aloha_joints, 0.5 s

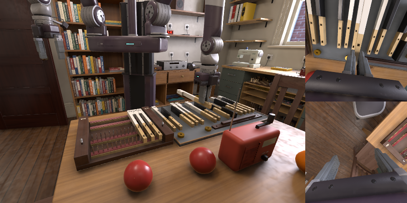R joints 6 18 15 127 0 20 -6, 347 -219 296, 0 0 -100, 0 100 0, 94. L joints 57 35 47 93 -6 5 -12, 231 450 121, -1 0 -100, -62 78 1, 11. Torso joints 822. Base. Camera 861 391 341, -90 -25 -36, -27 96 1
[0.987, 0.612, 0.824, 1.617, -0.101, 0.092, -0.212, 0.12, 0.108, 0.305, 0.259, 2.224, -0.007, 0.353, -0.102, 1.00, 0.822, 0.000, 0.000, 0.000]

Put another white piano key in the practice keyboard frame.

[0.590, 0.629, 0.801, 1.633, 0.003, 0.085, 0.079, 0.00, 0.109, 0.306, 0.259, 2.224, -0.003, 0.354, -0.106, 1.00, 0.822, 0.000, 0.000, 0.000]
